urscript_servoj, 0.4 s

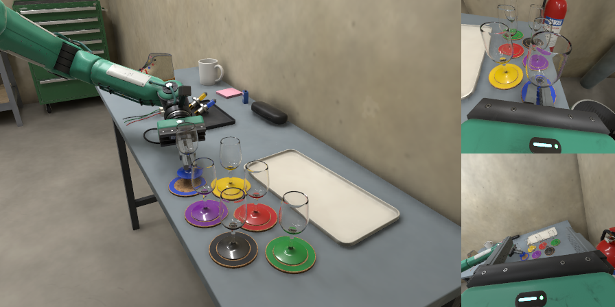R joints 31 14 -17 132 -121 65 7, 517 -15 391, 45 89 -7, 86 -46 -23, 110. L joints -38 52 25 105 -62 48 -78, 436 474 55, 64 -63 -44, -70 -71 -1, 7. Torso joints 677. Camera 866 -92 468, -43 76 -48, 87 49 -1
servoj([0.5343, 0.2449, -0.3039, 2.2972, -2.1037, 1.1405, 0.1136]) # right
rq_move(0) # right
servoj([-0.6573, 0.9066, 0.4363, 1.8378, -1.0738, 0.8308, -1.3559]) # left
rq_move(239) # left
set_torso([0.677])

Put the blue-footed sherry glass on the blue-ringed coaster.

servoj([-0.6553, 0.9046, 0.4297, 1.8392, -1.0738, 0.8350, -1.3614]) # left
rq_move(255) # left
